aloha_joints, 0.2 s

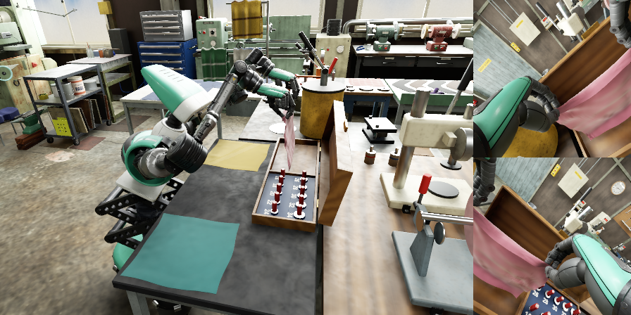R joints 147 37 -73 93 71 -93 51, 624 -115 233, 31 -2 -95, 95 3 31, 0, tips 16 43 122, 23 58 124, 6 56 125, -10 43 56, -22 42 51. L joints 138 31 -63 87 68 -91 40, 644 78 233, 30 -3 -95, -93 21 -30, 0, tips 16 -42 122, 24 -57 124, 6 -55 124, -10 -43 56, -22 -42 51. Torso joints 41. Base. Camera 633 -1125 606, -16 87 -47, 99 16 -3
[2.411, 0.533, -1.091, 1.526, 1.181, -1.584, 0.694, 0.00, 0.016, -0.042, 0.122, 0.024, -0.057, 0.124, 0.006, -0.055, 0.124, -0.010, -0.043, 0.056, -0.022, -0.042, 0.051, 2.563, 0.643, -1.268, 1.632, 1.234, -1.629, 0.893, 0.00, 0.016, 0.043, 0.122, 0.023, 0.058, 0.124, 0.006, 0.056, 0.125, -0.010, 0.043, 0.056, -0.022, 0.042, 0.051, 0.041, 0.000, 0.000, 0.000]

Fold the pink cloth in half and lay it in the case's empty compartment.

[2.431, 0.536, -1.076, 1.542, 1.186, -1.606, 0.701, 0.00, 0.017, -0.051, 0.118, 0.023, -0.052, 0.122, 0.005, -0.051, 0.122, -0.010, -0.043, 0.055, -0.021, -0.041, 0.051, 2.586, 0.638, -1.255, 1.637, 1.236, -1.653, 0.891, 0.00, 0.017, 0.051, 0.119, 0.023, 0.053, 0.123, 0.006, 0.052, 0.122, -0.011, 0.043, 0.056, -0.021, 0.042, 0.051, 0.041, 0.000, 0.000, 0.000]
